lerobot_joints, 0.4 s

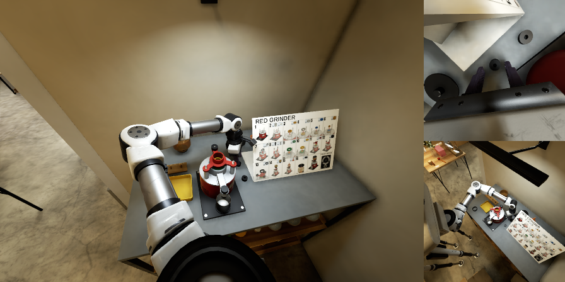R joints -43 96 103 98 75 68 -126, 745 -97 44, -6 -23 -97, -97 25 0, 45. Torso joints 637. Base. Head 4 44. Camera 252 5 633, 72 5 -69, 6 -100 0
{"j1.pos": -42.8, "j2.pos": 95.7, "j3.pos": 103.2, "j4.pos": 98.3, "j5.pos": 74.6, "j6.pos": 67.7, "j7.pos": -126.2, "grip.pos": 41, "t1.pos": 636.7, "forward.pos": 0.0, "left.pos": 0.0, "turn_left.pos": 0.0, "pan.pos": 3.7, "tilt.pos": 43.6}

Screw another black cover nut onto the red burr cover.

{"j1.pos": -41.8, "j2.pos": 93.6, "j3.pos": 105.6, "j4.pos": 97.7, "j5.pos": 76.7, "j6.pos": 65.5, "j7.pos": -126.5, "grip.pos": 41, "t1.pos": 636.7, "forward.pos": 0.1, "left.pos": 0.0, "turn_left.pos": 0.0, "pan.pos": 3.7, "tilt.pos": 43.6}
